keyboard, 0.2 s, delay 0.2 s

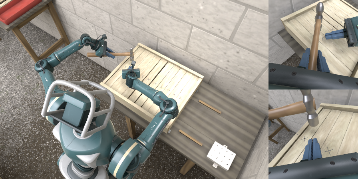R -76 1131 838, -6 54 84, 100 2 6, 2. L -189 1070 903, 70 71 -2, -3 1 -100, 21. Base. Camera 1287, -4 86 51, 100 5 0

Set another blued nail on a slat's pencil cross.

R> f3 x2 L> x21
